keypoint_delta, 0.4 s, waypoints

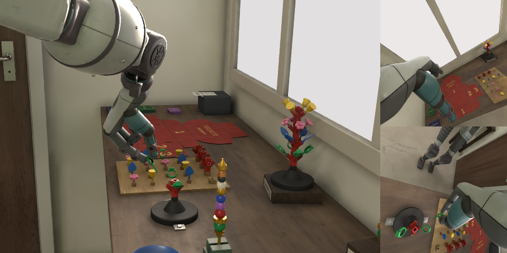R -90 349 1003, 49 84 22, -85 41 33, 0, tips 22 45 152, 25 70 154, 9 56 79. L -212 -74 1424, 0 100 0, -97 0 -24, 119, tips 22 14 152, 30 -130 154, 6 -130 154. Camera 463, 1 27 96, 100 -2 0

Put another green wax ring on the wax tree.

R500507443509481535502490526t501510497i501490497m500500500 L500500500500500500500499500
